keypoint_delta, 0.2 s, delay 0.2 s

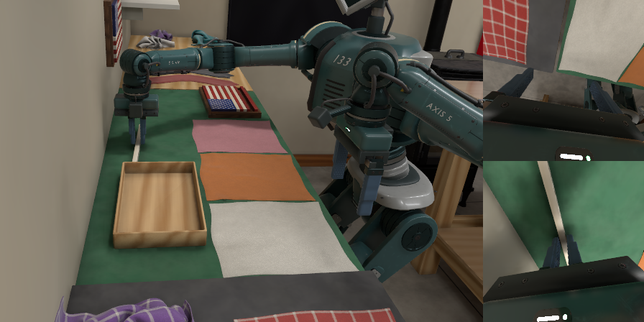R -242 511 1169, 1 100 0, 99 -1 13, 15. L 210 362 685, 0 100 0, -16 0 99, 110. Base. Camera 535, 3 43 90, 100 -8 0

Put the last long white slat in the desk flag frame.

R500500500506500501494500499
